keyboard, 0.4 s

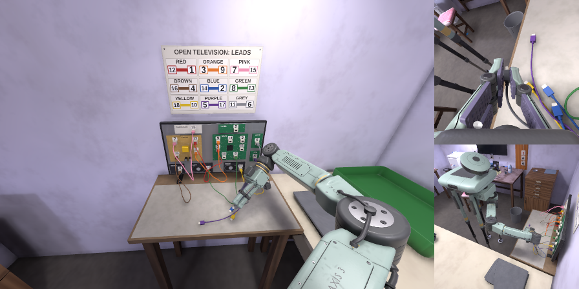R 82 454 405, -63 57 -52, -32 42 85, 8. Base. Head -3 27. Camera 562, 0 45 89, 100 0 0

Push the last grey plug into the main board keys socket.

> d37 r39 w35 k17 e30 l2 x8
